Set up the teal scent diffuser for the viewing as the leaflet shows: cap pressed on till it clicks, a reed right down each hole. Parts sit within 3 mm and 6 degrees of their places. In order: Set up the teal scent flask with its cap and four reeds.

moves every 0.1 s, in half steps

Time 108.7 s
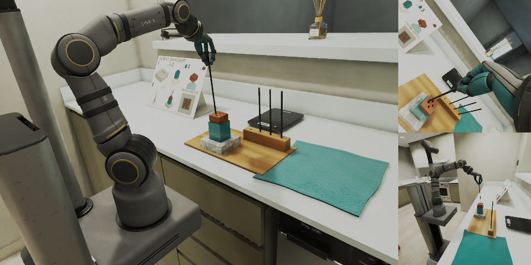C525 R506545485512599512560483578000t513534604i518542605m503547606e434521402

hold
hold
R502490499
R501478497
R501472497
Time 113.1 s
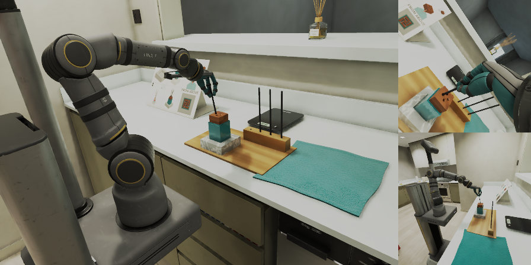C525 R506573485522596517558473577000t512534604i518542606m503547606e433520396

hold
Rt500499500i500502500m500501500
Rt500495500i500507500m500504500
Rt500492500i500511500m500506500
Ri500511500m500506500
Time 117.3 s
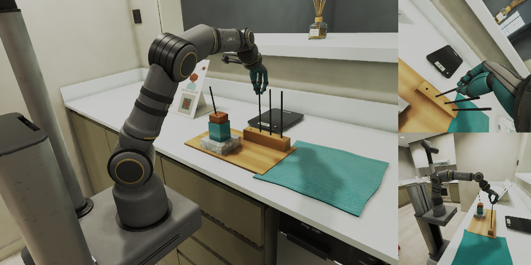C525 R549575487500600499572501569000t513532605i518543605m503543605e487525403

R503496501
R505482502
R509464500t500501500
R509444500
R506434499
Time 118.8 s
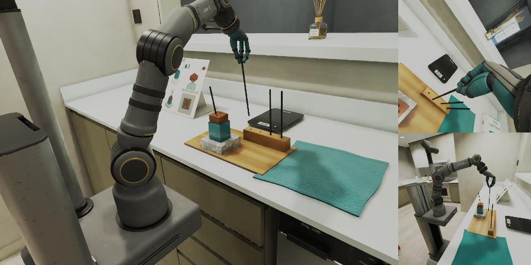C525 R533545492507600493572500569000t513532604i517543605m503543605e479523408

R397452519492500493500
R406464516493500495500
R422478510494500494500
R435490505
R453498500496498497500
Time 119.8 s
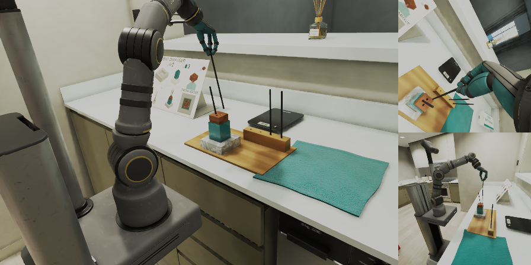C525 R509538495512598488571500570000t513532604i517543605m503543605e469520409

hold
hold
hold
R494504501
R488508502
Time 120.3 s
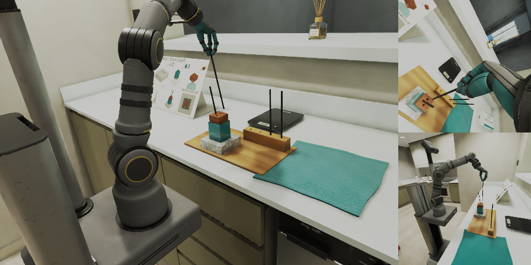C525 R508539495512599488571500570000t513532604i517543605m503543605e469520409

R481512503
R483514502
R488518499
R495522498
R501522497
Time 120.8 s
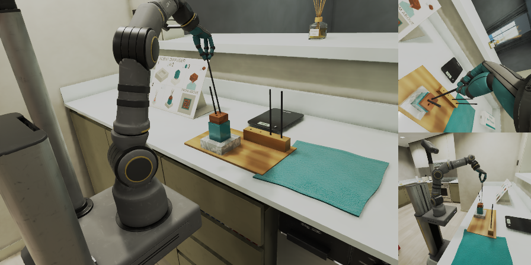C525 R505543495512598488571500570000t513532604i517543605m503543605e467519407

R504520498
R504514498
R504508498
hold
hold
hold
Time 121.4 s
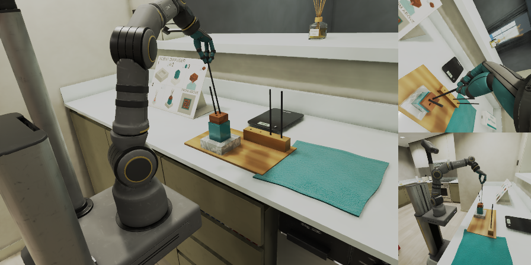C525 R506545495512599488571500570000t513532604i517543605m503543605e466519406

R510514497
R517530493
R520552491
R518566491
R517578489
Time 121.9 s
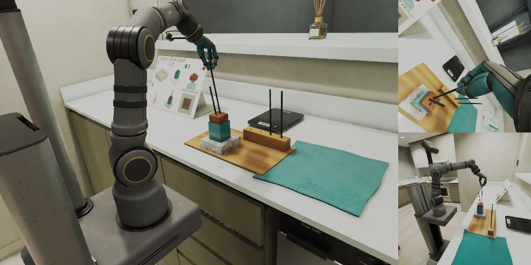C525 R508552494512598488571500570000t513532604i517543605m503543605e464518405

R514584488
R512576489
R510564490
R508544494
R504530495
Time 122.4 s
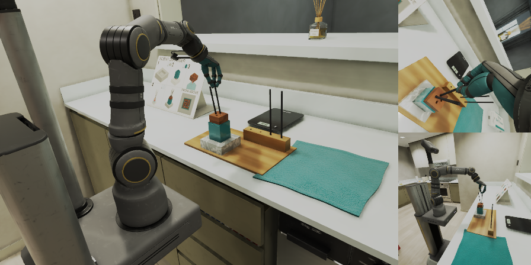C525 R510567492512599488572500570000t513532604i517543605m503543605e462518403

hold
R502506499
hold
hold
Rm501500500
Rt500498500i500504500m500504500
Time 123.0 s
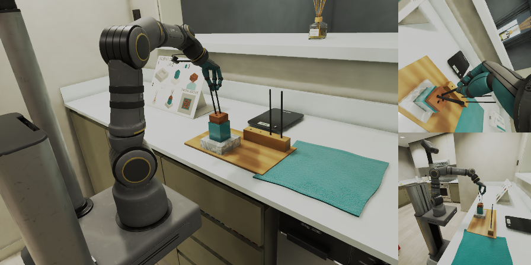C525 R510569491512599488571500570000t513532604i517543605m503543605e462518403

Rt500495500i500509500m500509500
Rt500494500i500512501m500510500
Ri500508500
hold
hold
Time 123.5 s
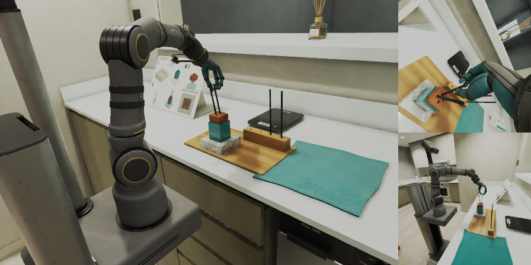C525 R510569491512599488571500570015t513526604i517553605m503553605e462518403

hold
R500488500
R497466504
R497452504
R502452504501500502500
R522462495504498503500
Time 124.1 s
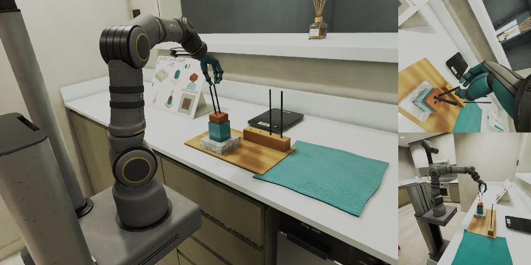C525 R510563492512599488571500570015t513526604i517553605m503553605e462518403

R550474487505496504500
R582484475506494506500
R607492468506492508500e539504493
R623498462509492509500
R631504460509492509500
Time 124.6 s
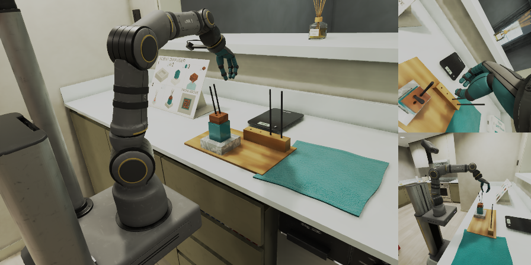C525 R526560488508599492568501573015t513526604i517553605m503553605e468518402

R630508458509492509500
R630514458508492507500
R620518461508492507500
R602524466507494505500
R572528478506494506500
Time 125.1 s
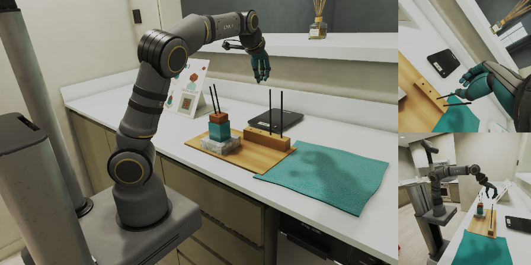C525 R552563480502600499564500577015t513526604i517553605m503553605e483523401

R543534486
R520542494
R506550499
R503548501
R500540500
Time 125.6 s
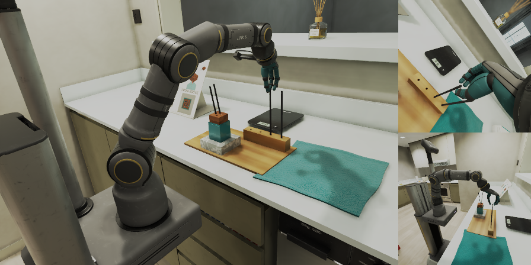C525 R557572478500600500562500578015t513526604i517553605m503553605e488525400

R500526500
hold
hold
hold
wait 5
Rt500505500i500495500m500495500
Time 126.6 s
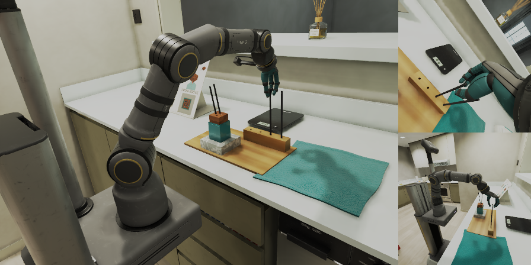C525 R557575478500600500563500578015t513526604i517553605m503553605e488525400

hold
Rt500505500i500495500m500495500
Rt500505500i500495500m500495500
Rt500504500i500495500m500495500
Rt500504500i500494500m500495500
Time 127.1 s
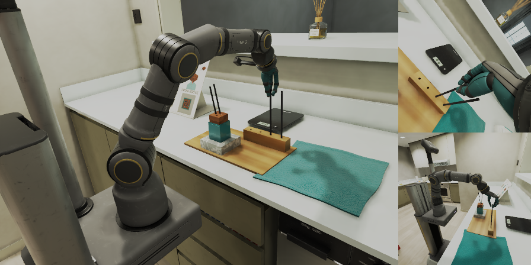C525 R557575478500600500563500578002t513532605i517546606m503546606e488525400

Rt500505500m500496500
Rt500501499i500499499m500500499
R503490501i500500499
R508474502i500500499
R510454502i500502500
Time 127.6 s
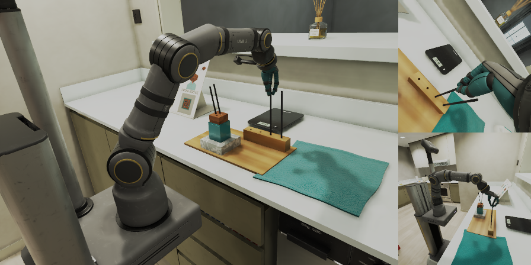C525 R557573478500600500563500578000t513532604i517541605m503545605e488526400

R507438501e508506502
R504434500
R502440499
R496450497503500501500
R486456496504500503500
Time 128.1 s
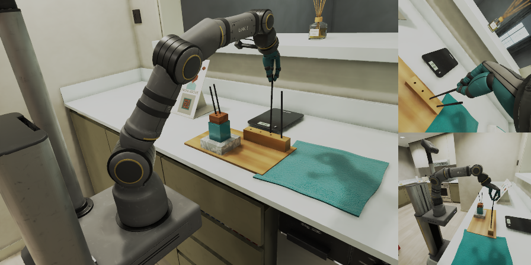C525 R558561478500600500563500578000t513532604i517541605m503546605e489526401

R469454494505500504500
R452448491506500506500
R431440489506500508500m500499500
R411434486509500509500
R398432486510500510500
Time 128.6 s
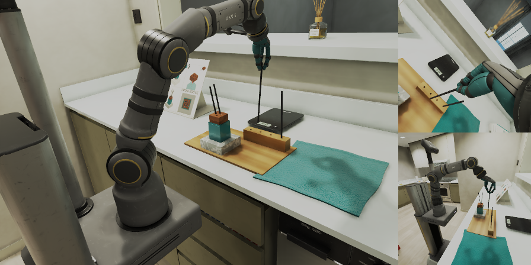C525 R547550477496600505563499578000t513532604i517541605m503546605e480522399

R390436488510498510500
R391446495507498510500
R400458499506498508500
R412472504506500508500
R429482506506500506500
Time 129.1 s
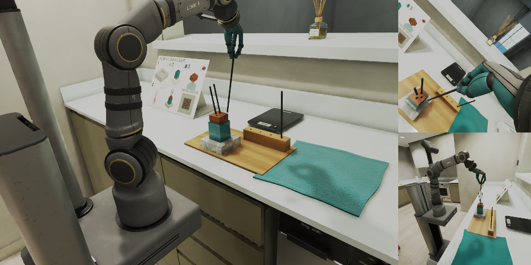C525 R525539476490599511562497578000t513532604i517541605m503546605e459517400

R446492509503500505500
R462498509502500504500
R479502507
R490502503501500502500
hold
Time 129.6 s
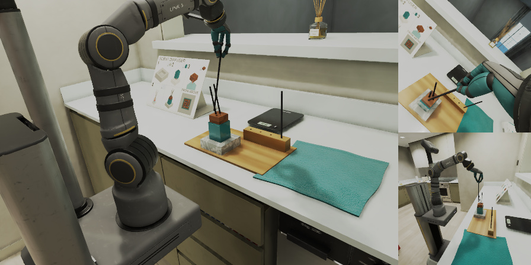C525 R516538477488598513563497578000t513532604i517541605m503546605e450517401

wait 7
R503500501
hold
hold
hold
R507506501
R513512500
R516518500
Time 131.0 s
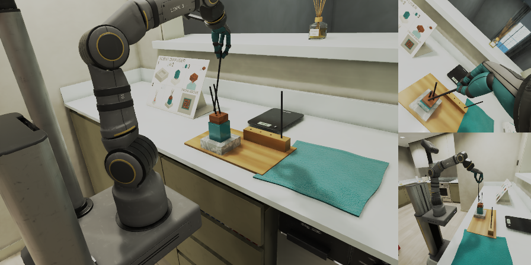C525 R517539478488598513562497578000t513532604i517541605m503546605e451517401

R516520500
R511522503
R505522504
R501522502
R498518501
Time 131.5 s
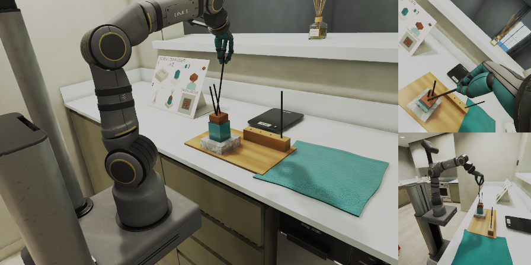C525 R518544478488598513562498578000t513532604i517541605m503546605e452517401

R500512500
hold
hold
hold
R491512500
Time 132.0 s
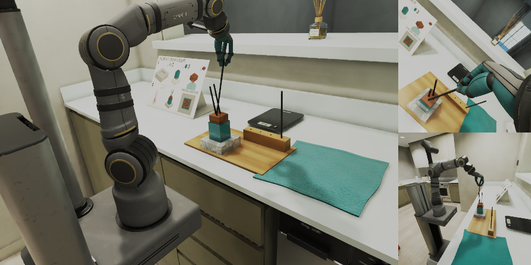C525 R518545478488598513562497578000t513532604i517541605m503546605e451517401

R483528502
R478548505e464506510
R481564508
R485578510
R490586510
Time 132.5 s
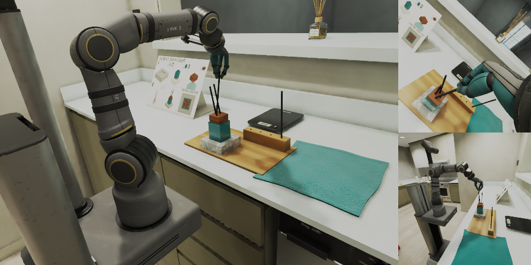C525 R514557480488598513562497578000t513532604i517541605m503546605e445518402

R491580509
R493568508
R496548505
R497530504
R499516503
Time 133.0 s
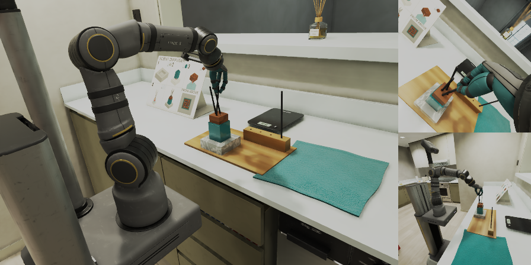C525 R512569481488598513562497578000t513532604i517541605m503546605e445518402

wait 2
Ri501503500
Ri501503500
Ri500503500
Ri500502501
Rt500501500i500501500m500499500
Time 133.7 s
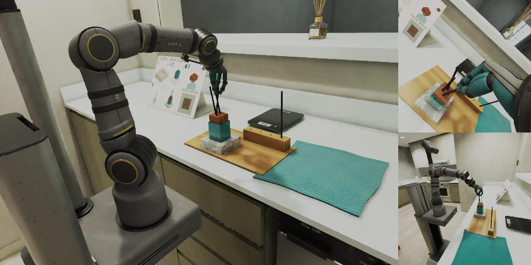C525 R512570481488598513562497578000t513533604i517541605m503546605e445518402

Rt500499500m500501500
Rt500498500i500502501m500502500
Rt500497500i500503501m500503500
Rt500496500i499504501m500504500
Rt500493500i500511500m500506500
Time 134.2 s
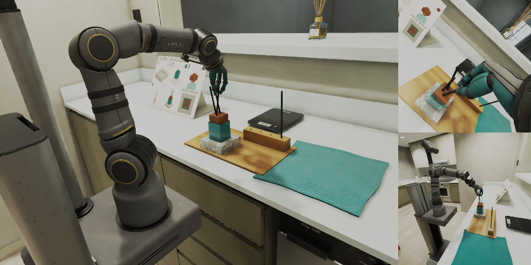C525 R512570481488598513562497578005t513529604i517544606m503549605e445518402

Rt500495500i500511500
Rt500497501i501508500
hold
R504486498
R506464494
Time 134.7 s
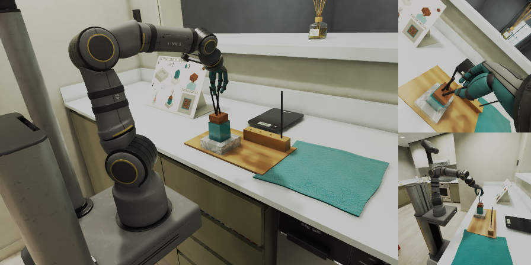C525 R512569481488598513562497578016t513525605i518553606m503553605e445518402

R511450492497500499500
R516450492
R533462489496500497500
R559474487495500496500
R590484482493502495500
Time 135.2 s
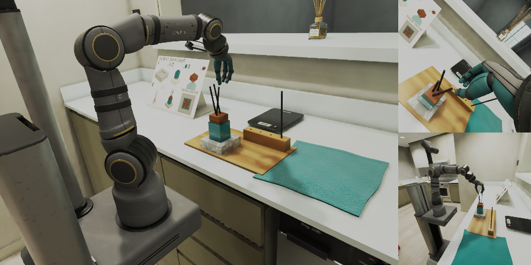C525 R519560479490599510562498578016t513525605i518553606m503553605e448517401

R616492479492502493500
R630496476494502492500
R635502476493502490500
R635508476493502490500e627530480
R635514476491502491500
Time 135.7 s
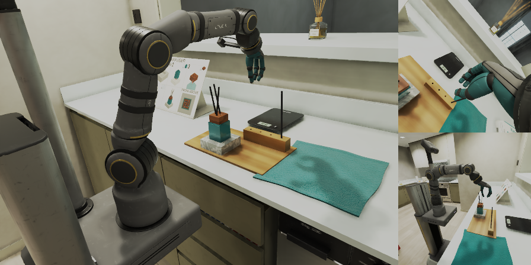C525 R546560474495600505563500577016t513525605i518553606m503553605e474519397

R625520479492502493500
R608524481492502493500
R579530487494502492500
R547534491
R520542496
